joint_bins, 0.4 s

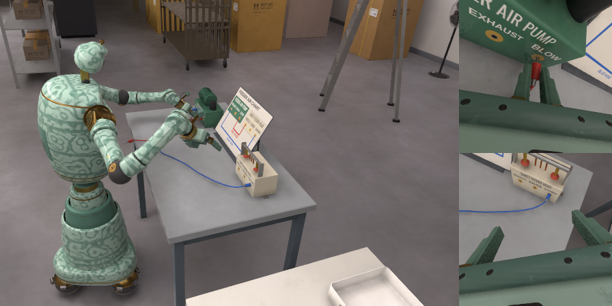R joints -18 73 68 102 -126 109 -66, 411 -576 295, 68 9 -73, 39 -88 25, 110. L joints 65 22 -53 70 -147 54 25, 718 108 60, 67 -40 -62, -13 -90 42, 15. Torso joints 302. Base. Camera -231 -1730 1072, 47 72 -52, 85 -52 5

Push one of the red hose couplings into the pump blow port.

128 128 128 128 128 128 128 255 134 119 129 107 137 122 117 1 128 128 128 128
